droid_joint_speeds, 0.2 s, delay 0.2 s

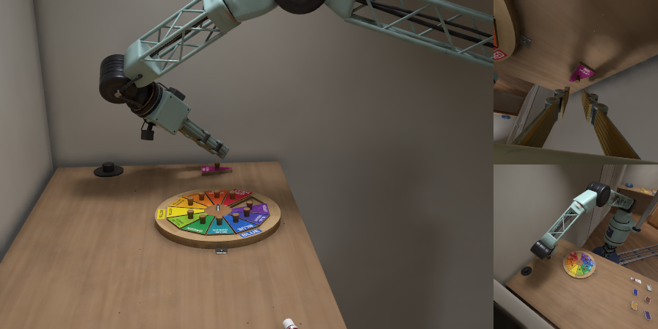R joints -24 68 55 145 -94 -39, 902 175 73, -23 -73 -64, 96 -29 0, 34. Torso joints 143. Base. Camera -56 1311 577, 56 -75 -35, -80 -60 0

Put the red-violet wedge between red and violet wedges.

[-0.02, 0.06, 0.02, -0.04, 0.07, 0.05, 0.81, 0.000, 0.000, 0.000, 0.00]
